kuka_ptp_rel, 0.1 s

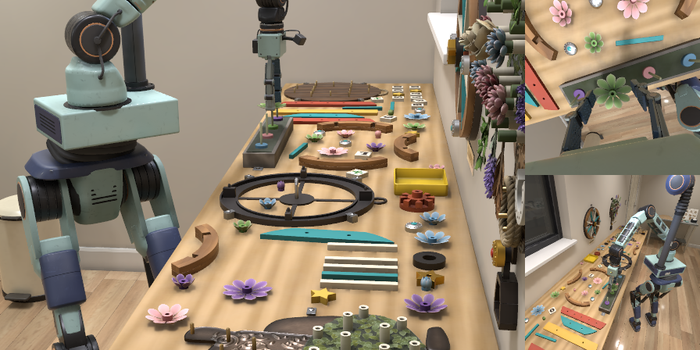R joints -81 46 35 89 -30 55 77, -106 535 919, 0 0 -100, 75 -66 0, 79. Torso joints 373. Base. Camera 1780 -581 1368, -83 47 -29, 50 86 -3

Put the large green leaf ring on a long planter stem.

PTP_REL {A1 0.23, A2 1.62, A3 0.35, A4 0.11, A5 -1.63, A6 -1.01, A7 1.01}
GRIP(75.8)
SET_torso({t1 1.1})
